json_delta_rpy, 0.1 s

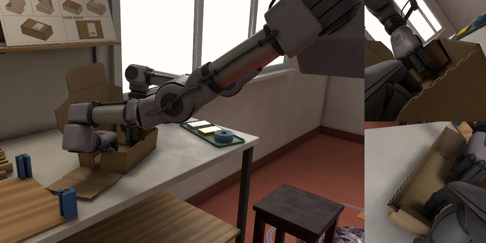R 590 -119 32, 0 -33 -94, 2 94 -33, 39, tips 15 25 124, 23 78 126, 5 80 125, -11 40 65, -27 38 59. L 609 26 12, 6 -44 -90, -12 89 -44, 0, tips 21 -44 80, 21 -51 126, 5 -43 74, -11 -40 66, -27 -37 60. Base. Camera 38 898 472, 34 -89 -31, -93 -37 3

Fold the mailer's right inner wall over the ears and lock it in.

{"right": {"grip": 0.35, "thumb": {"thumb_x": 0.6, "thumb_y": 3.0, "thumb_z": -0.5}, "index": {"index_x": 0.1, "index_y": -1.6, "index_z": 0.5}, "middle": {"middle_x": 0.0, "middle_y": -1.6, "middle_z": 0.1}}}
